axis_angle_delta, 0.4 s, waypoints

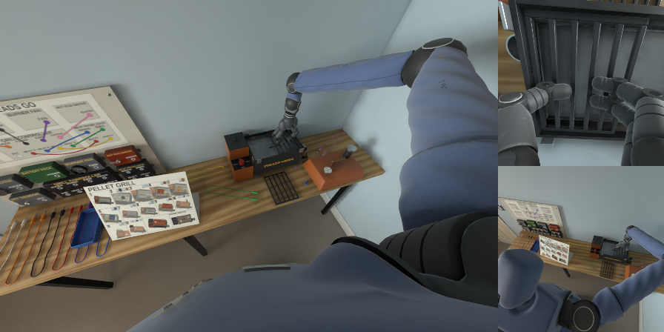R 821 -428 121, 0 0 -100, -7 100 0, 28, tips 0 -25 159, 15 25 160, -15 25 160. Base. Head -14 52. Camera 131 -27 847, 60 -15 -79, -25 -97 0

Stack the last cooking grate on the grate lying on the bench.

position: -0.7 0.1 6.9; rotation: 0.84 -0.55 0.02 0.2; gripper: 1.3; thumb: 0.0 1.9 -1.1; index: 0.0 -1.7 -0.8; middle: 0.0 -1.7 -0.8
base: 0.0 0.0 0.0
